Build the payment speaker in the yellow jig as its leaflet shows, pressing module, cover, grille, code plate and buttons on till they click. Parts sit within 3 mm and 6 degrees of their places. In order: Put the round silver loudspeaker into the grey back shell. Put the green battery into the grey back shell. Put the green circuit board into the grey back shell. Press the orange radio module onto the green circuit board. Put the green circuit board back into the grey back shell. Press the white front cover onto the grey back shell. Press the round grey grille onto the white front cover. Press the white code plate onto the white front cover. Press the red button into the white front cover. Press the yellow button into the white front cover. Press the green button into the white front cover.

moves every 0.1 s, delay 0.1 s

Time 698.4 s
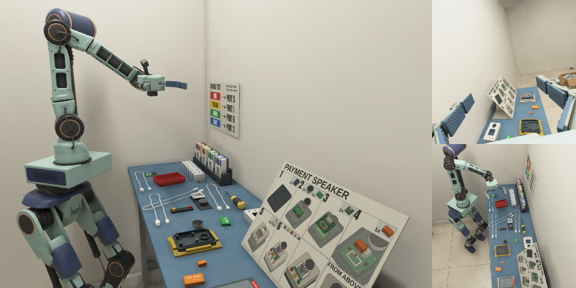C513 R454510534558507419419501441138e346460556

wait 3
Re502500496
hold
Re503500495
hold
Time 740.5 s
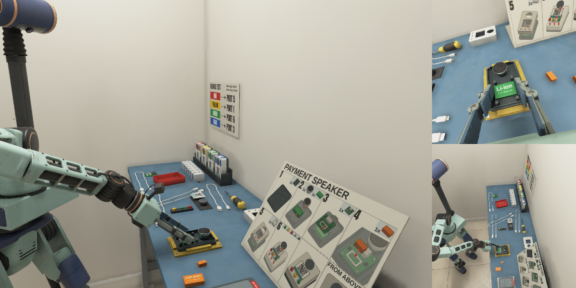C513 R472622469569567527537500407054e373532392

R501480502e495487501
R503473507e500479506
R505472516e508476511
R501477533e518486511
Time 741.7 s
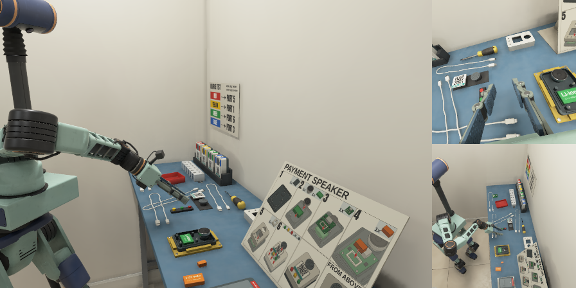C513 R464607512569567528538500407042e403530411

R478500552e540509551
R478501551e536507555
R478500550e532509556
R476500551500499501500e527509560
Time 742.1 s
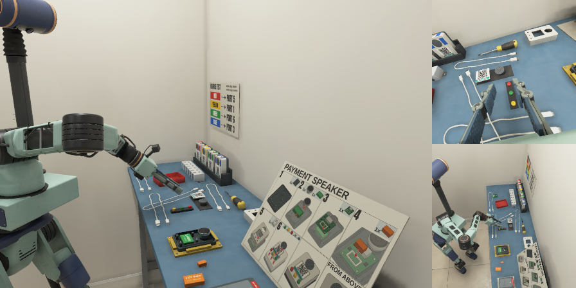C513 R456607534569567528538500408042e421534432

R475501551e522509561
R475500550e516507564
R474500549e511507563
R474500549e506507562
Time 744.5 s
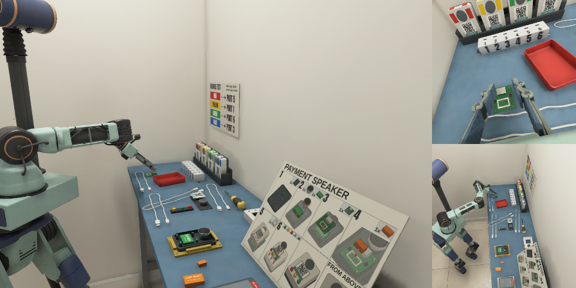C513 R410618642567568530541500409042e403553545

hold
R500496500
R500492501e501499499
R501495507500501500500
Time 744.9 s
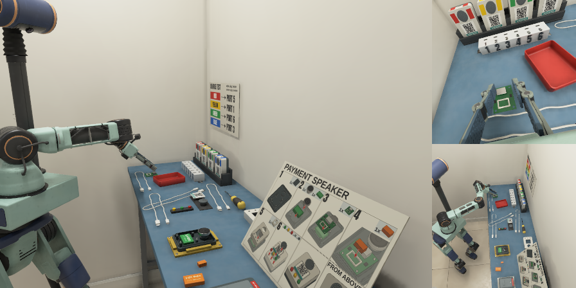C513 R410617642566568530542500409042e403552545

R501502513
R500506510
R500506503
hold
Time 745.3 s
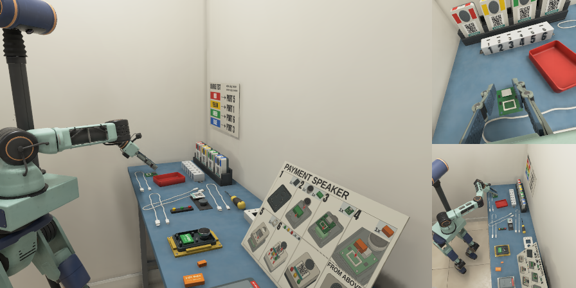C513 R410618646567568529541500409042e400553547

hold
hold
R500506501
R499511501
R499513501
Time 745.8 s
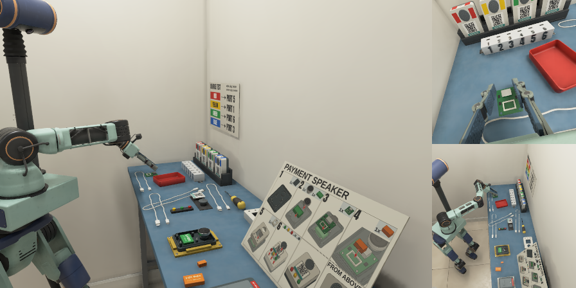C513 R411619646567568530541500409042e400554547

R500512500e499509500
R500509499
R500505500
R500502500
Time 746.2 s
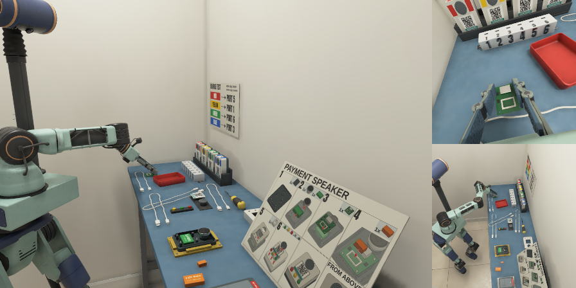C513 R410624647567568530541500409042e400557547

hold
R500500500500500500460
R500500500500500500460
R500500500500500500460
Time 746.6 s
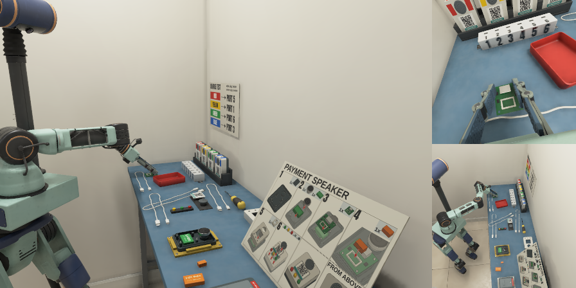C513 R410625647567568530541500409042e400557548

hold
hold
hold
hold
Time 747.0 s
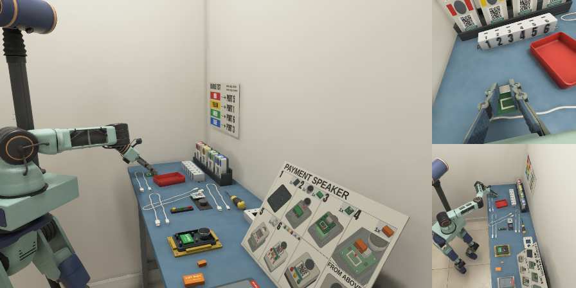C513 R410625647567568530541500409025e400557548

hold
R500494500
R500487499
R501476497e505488497
R504467493e510484494
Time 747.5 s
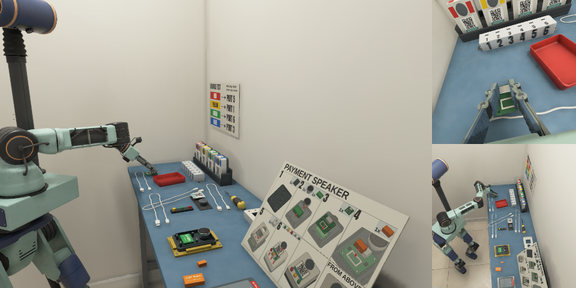C513 R410622646567568530541500409025e400555547

R509465481e520481484
R514468468e529480474
R518477458500501500500e532483469
R520488453e532489465
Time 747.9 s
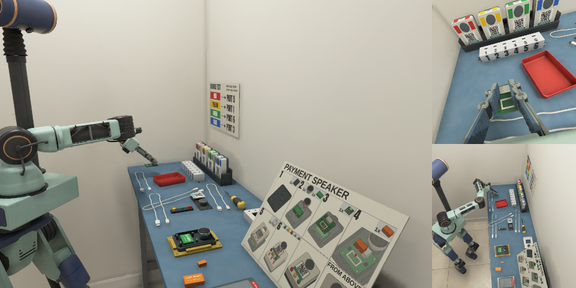C513 R414608638567568531541501409025e409547540

R521495451e532492460
R522499449e529494459
R522500450e525495459
R522501451499502500500e523496457
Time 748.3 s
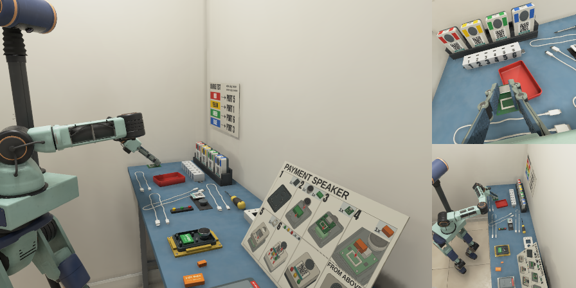C513 R422604616567568531541501409025e422543522

R522501450e521496454
R523501450e519494450
R523501451e515494450
R523501450e512494447
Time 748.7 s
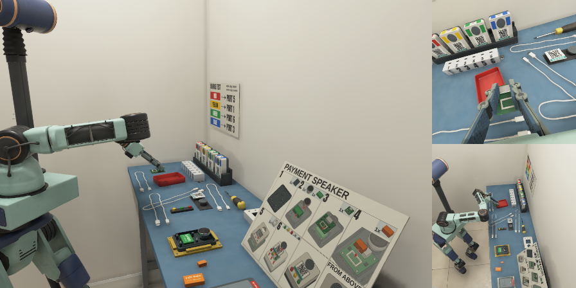C513 R430604594567568530540501408025e431541501

R523500450e508494446
R523500451500501500500e504494445
R523500451e500494443
R524500450e495495441
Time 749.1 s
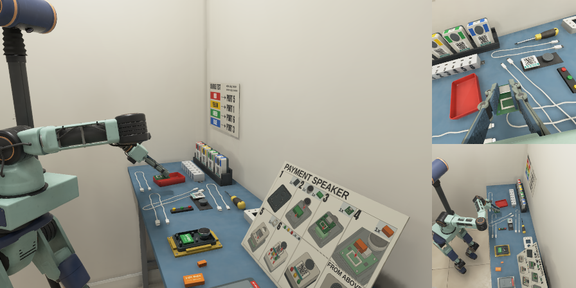C513 R440605572567568529539501408025e434539476

R523500451e491495439
R523500451e486495438
R523500451500501499500e482493439
R523500451e476492442
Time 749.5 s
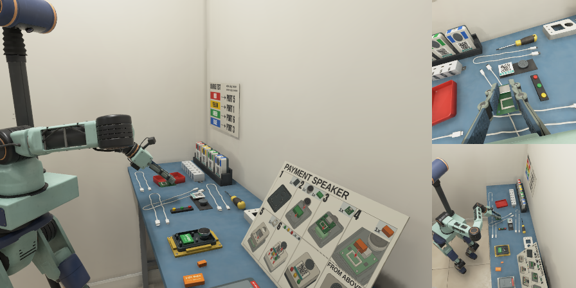C513 R449605550567568529539501408025e429536449

R522500450499501500500e472494442
R522500449e467494445
R521500450e462492447
R521500449e458493451
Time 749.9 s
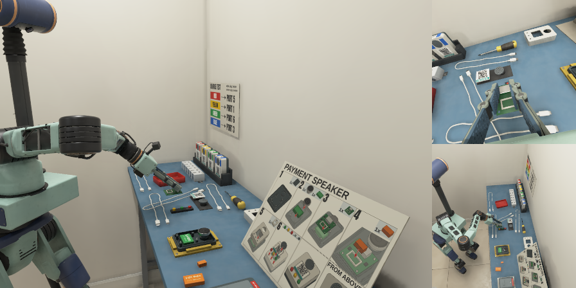C513 R457605531567568528538500408025e416534424

R520499450e458493459
R520499449
R519500449
R518500448500501499500
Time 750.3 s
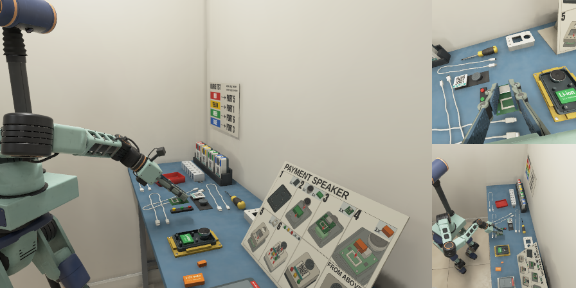C513 R466605506567569528538500407025e397530406

R518501448e460492478
R517504450e465491484
R515509453e472493489
R510515459e479499491
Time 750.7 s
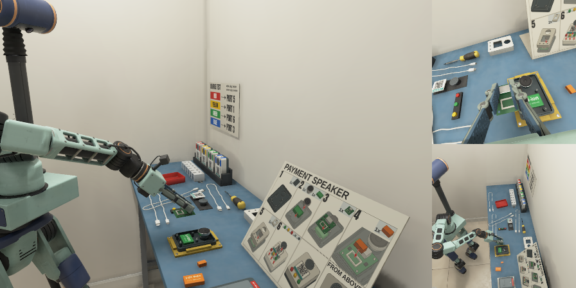C513 R473606483568568528537500407025e379525397

R505520471e488512491
R501522486e496520492
R499516495499501500500e500517495
R499509498e501510498
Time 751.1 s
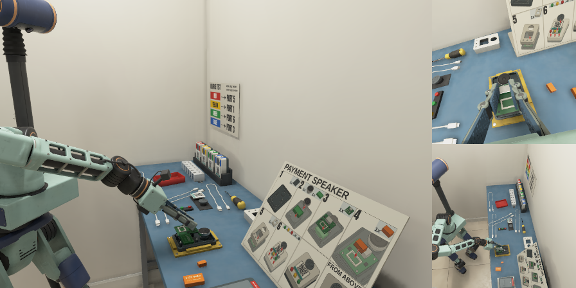C513 R476614471568568528537501407025e373529393

R500504500e502503500
Re501501500
hold
hold
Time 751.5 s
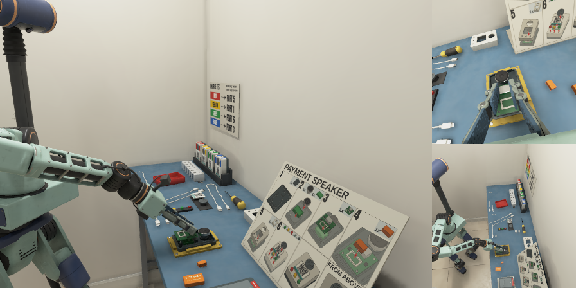C513 R476616470568568527537500407025e374532393

hold
R500501500500499500500
R501502500
R501503501
R501504501
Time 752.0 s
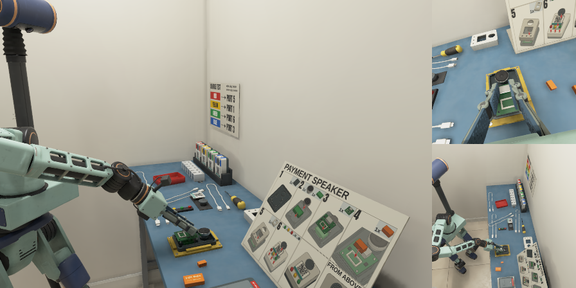C513 R476617470568568527537500407025e374532393

R501503501
R500503501
R500500500
hold
